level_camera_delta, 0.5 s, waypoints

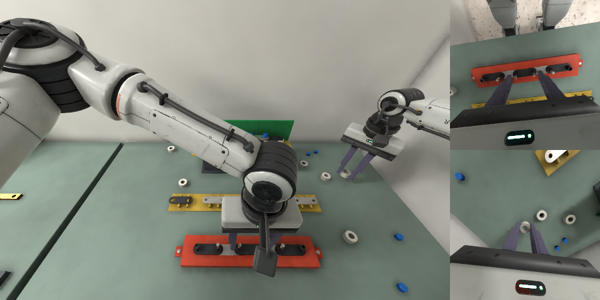R 417 443 369, 0 100 0, -70 0 72, 27. L 59 422 139, 0 100 0, -100 0 0, 71. Base. Camera 484, 0 68 74, 100 0 0

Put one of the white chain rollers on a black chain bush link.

R436456448500500500488 L448479554500516501477 B500500500
